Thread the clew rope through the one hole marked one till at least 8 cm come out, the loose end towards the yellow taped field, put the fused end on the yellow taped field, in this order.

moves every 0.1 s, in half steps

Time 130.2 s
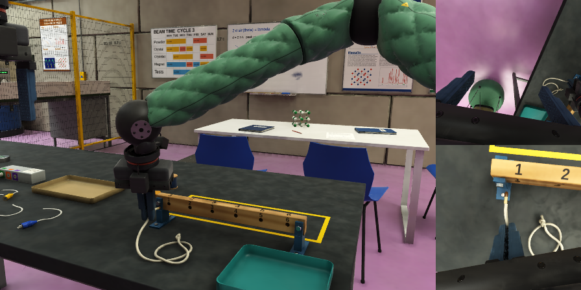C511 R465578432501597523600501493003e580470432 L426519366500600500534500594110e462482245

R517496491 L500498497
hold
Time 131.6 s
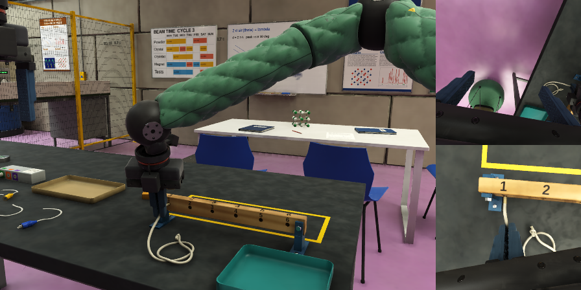C511 R470577436503596527599500489003e585473436 L426519366500600500534500594110e462482245

R506494518493510502500
R505494519489514504500
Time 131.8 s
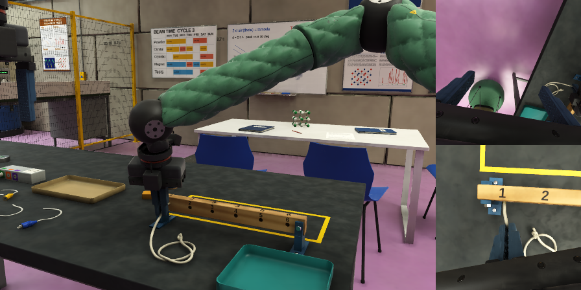C511 R470577438503597525599501486003e586474437 L426519366500600500534500594110e462482245

R502494520485516503500
R504494518483518505500
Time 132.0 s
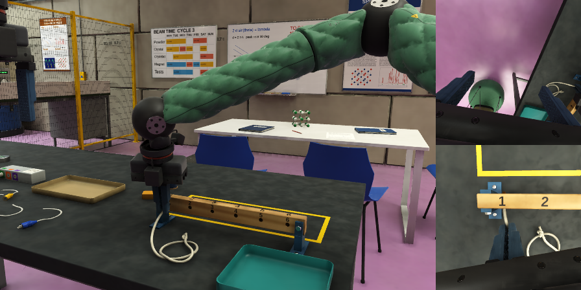C511 R471577440503598520598501480003e588476438 L426519366500600500534500594110e462482245

R505494517483518505500
R506496515485518503500e492516507
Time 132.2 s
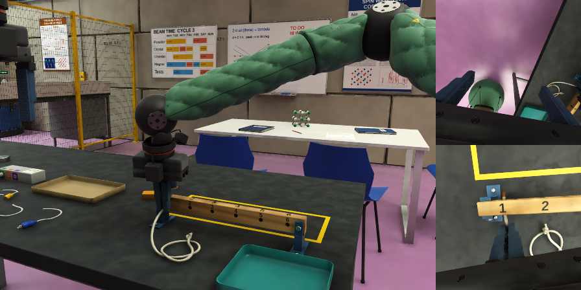C511 R471577442502599513597501474003e590478440 L426519366500600500534500594110e462482245

R504496511488514503500e486508502
R502494507493508502500
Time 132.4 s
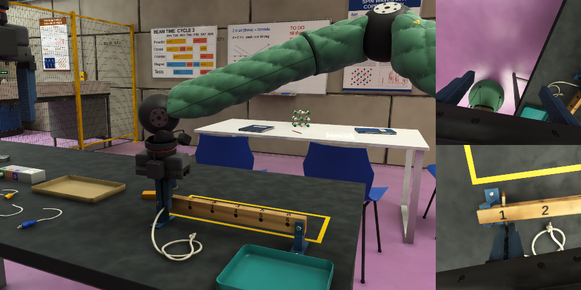C511 R471577444502600509595501469003e591478440 L426519366500600500534500594110e462482245

hold
R503496500500502500500
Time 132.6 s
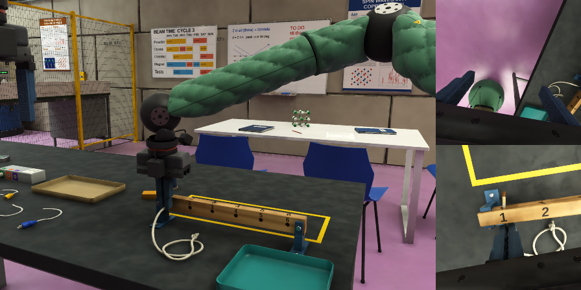C511 R471577444502600507595501467003e591478441 L426519366500600500534500594110e462482245

hold
hold
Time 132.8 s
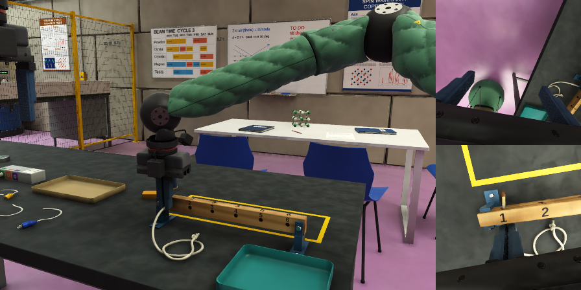C511 R471577444502600507594501467003e591478441 L426519366500600500534500594110e462482245

R501496498500500500510
hold
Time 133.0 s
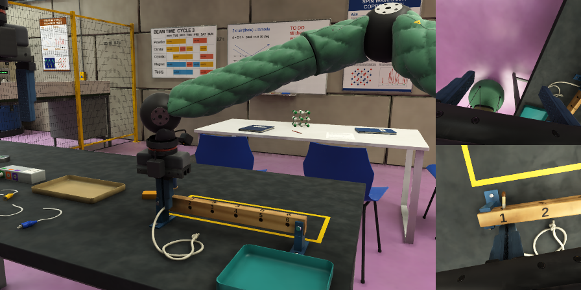C511 R471577444502600507594501467003e591478441 L426519366500600500534500594110e462482245

hold
hold
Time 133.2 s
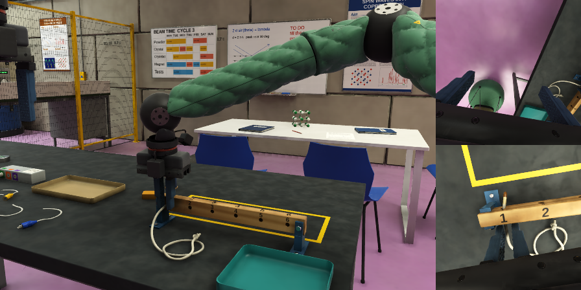C511 R471577444502600507594501467013e591478441 L426519366500600500534500594110e462482245

R501494496
R501486496
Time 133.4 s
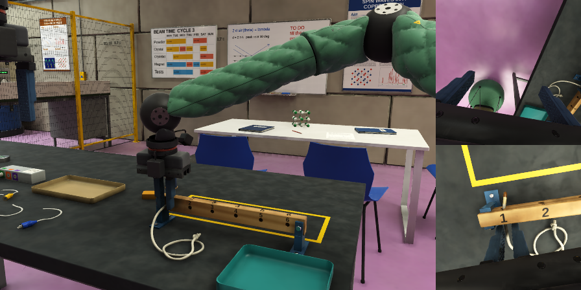C511 R471577444502600507594501467013e591478441 L426519366500600500534500594110e462482245

R502478497500500500506
R503464500
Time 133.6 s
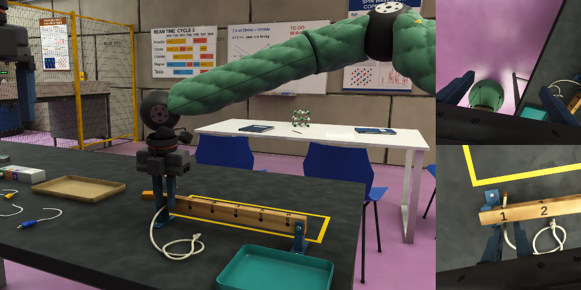C511 R471575444502600507594501467019e591478440 L426519366500600500534500594110e462482245

R503456505499502502505
R509460517493506502500
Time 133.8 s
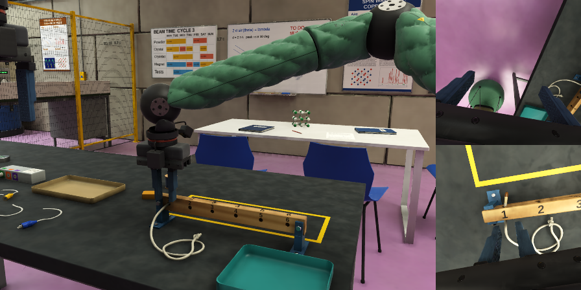C511 R471571445501600507594501466024e593477440 L426519366500600500534500594110e462482245

R515474530490510503500
R515488530492510501500
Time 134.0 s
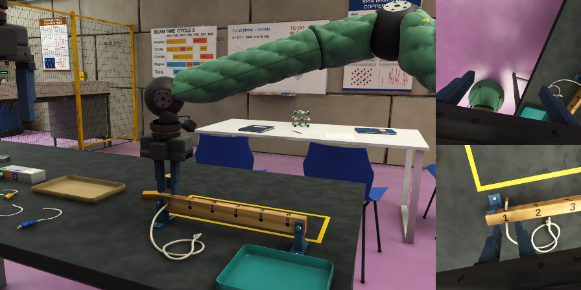C511 R473568448501600503593501463024e596478441 L426519366500600500534500594110e462482245

R512494524493510502500
hold
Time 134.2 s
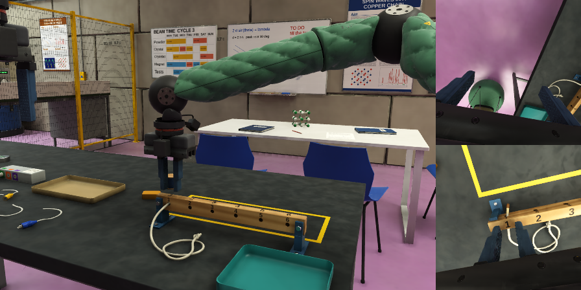C511 R474568451500600500592500460024e597479442 L426519366500600500534500594110e462482245

hold
hold
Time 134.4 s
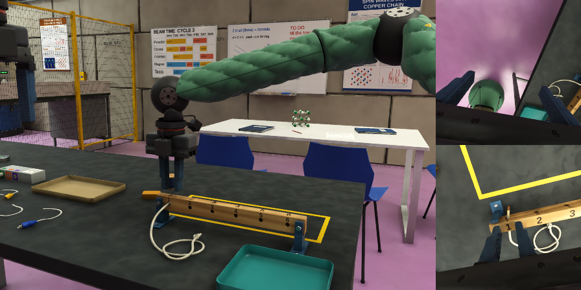C511 R474568451500600500591500459024e598479443 L426519366500600500534500594110e462482245

hold
R505496507500500500505
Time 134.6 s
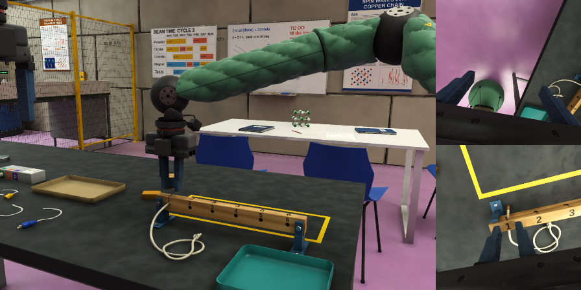C511 R474568451500600500591500459024e598479443 L426519366500600500534500594110e462482245

R510498516
R516504522
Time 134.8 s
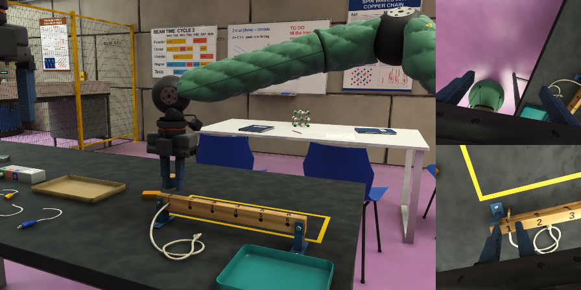C511 R475568453500600500591500459028e599480443 L426519366500600500534500594110e462482245

R514510524
R511522519
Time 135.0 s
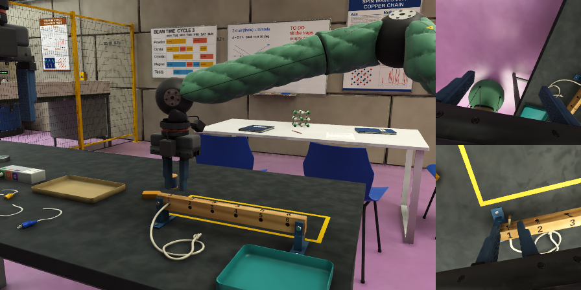C511 R476569456500600500591500459029e600481444 L426519366500600500534500594110e462482245

R507532511501500498500
R504536501
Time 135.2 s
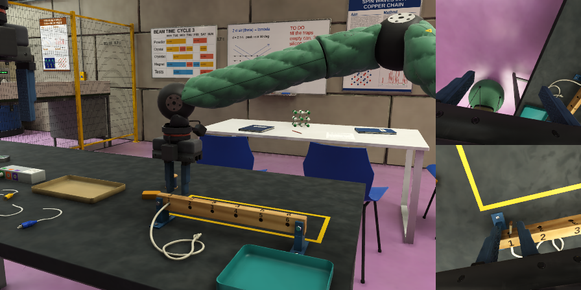C511 R477573457500600500591500459029e599483444 L426519366500600500534500594110e462482245

R501528496
R501516496
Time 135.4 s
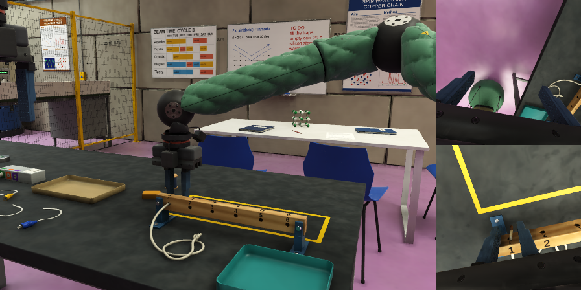C511 R477577457500600500591500459029e599484445 L426519366500600500534500594110e462482245

R502508497
hold
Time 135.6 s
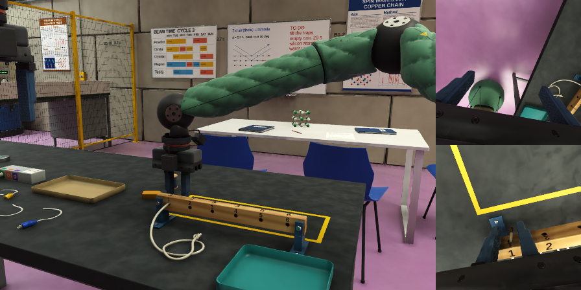C511 R477578457500600500591500459029e598484445 L426519366500600500534500594110e462482245

hold
R501496498500500500471
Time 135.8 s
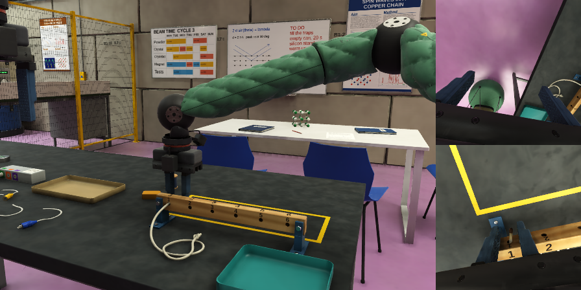C511 R477578457500600500591500459029e598484445 L426519366500600500534500594110e462482245

hold
hold
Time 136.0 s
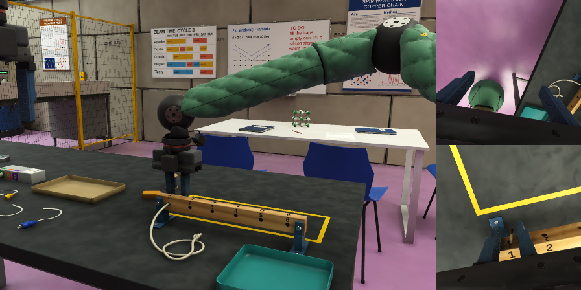C511 R477578457500600500591500459015e598484445 L426519366500600500534500594110e462482245

hold
hold
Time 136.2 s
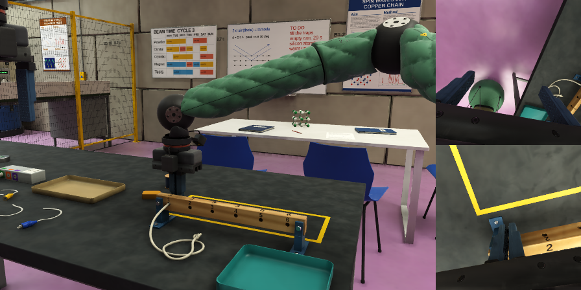C511 R477578457500600500591500459004e598484445 L426519366500600500534500594110e462482245

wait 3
R505496504
R509496512
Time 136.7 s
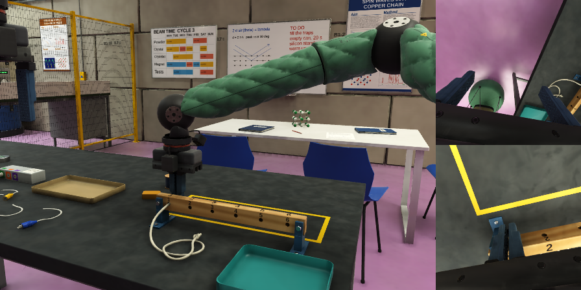C511 R477578457500600500591500459004e598484445 L426519366500600500534500594110e462482245

R514496524
R523498533
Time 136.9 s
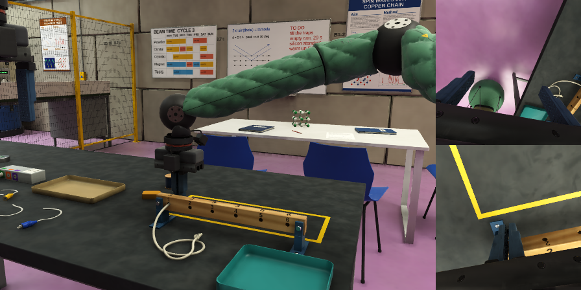C511 R478578460500600500591500459004e600485446 L426519366500600500534500594110e462482245

R532502540
R538508545
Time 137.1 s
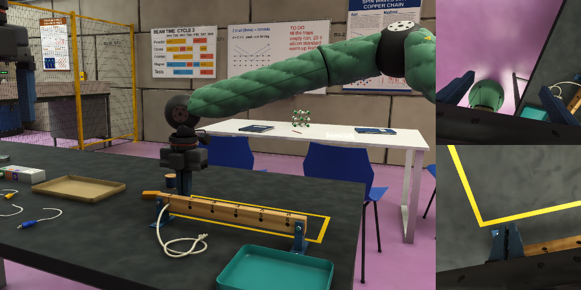C511 R481579464500600500591500459004e602487447 L426519366500600500534500594110e462482245

R544512547
R546514541
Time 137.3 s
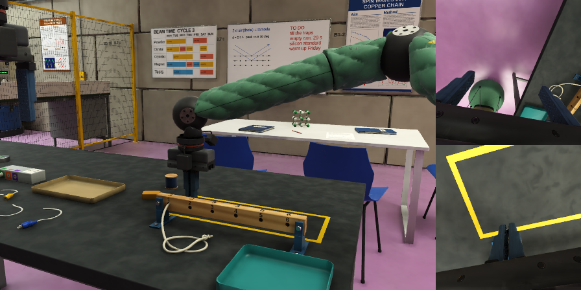C511 R485581469500600500591499459004e606489448 L426519366500600500534500594110e462482245

R545520527
R541528512
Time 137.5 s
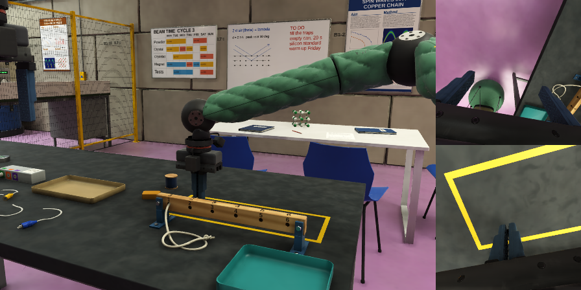C511 R490583473500600500591500459004e611491449 L426519366500600500534500594110e462482245

R530528501
R520524498
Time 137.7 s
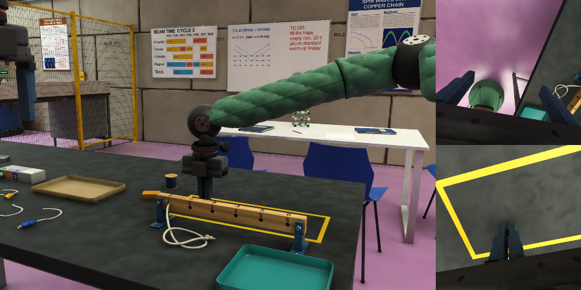C511 R493586473500600500591500459004e613493450 L426519366500600500534500594110e462482245

R510514497
R504506498
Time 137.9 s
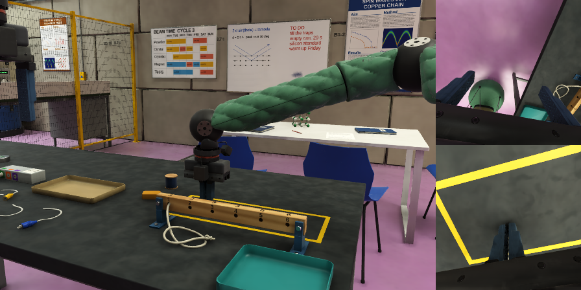C511 R494589473500600500591500459004e614494451 L426519366500600500534500594110e462482245

hold
hold
